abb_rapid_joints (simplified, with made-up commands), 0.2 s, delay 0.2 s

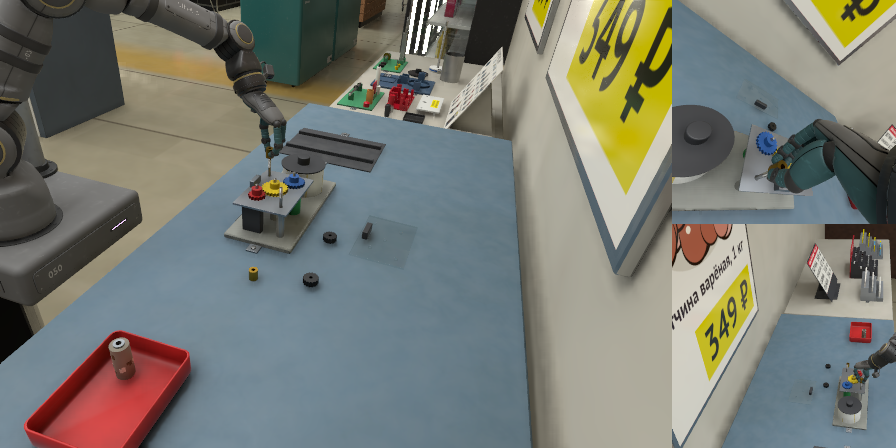R joints -42 24 14 93 -47 68 105, 413 307 137, 0 1 -100, 87 -49 0, 8, tips 12 27 104, 18 45 105, 3 49 105. Torso joints 532. Base. Camera 759 -486 528, -20 81 -55, 95 29 9
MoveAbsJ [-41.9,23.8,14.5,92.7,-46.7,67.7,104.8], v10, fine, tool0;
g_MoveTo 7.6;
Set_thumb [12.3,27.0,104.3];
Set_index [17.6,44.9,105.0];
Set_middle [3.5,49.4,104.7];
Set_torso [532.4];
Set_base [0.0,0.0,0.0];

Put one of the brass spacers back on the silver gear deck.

MoveAbsJ [-42.0,24.1,14.3,93.1,-46.9,67.1,105.3], v10, fine, tool0;
g_MoveTo 0.0;
Set_thumb [13.6,38.9,100.3];
Set_index [17.0,37.2,102.3];
Set_middle [4.1,47.0,103.7];
Set_base [-0.1,0.0,0.0];
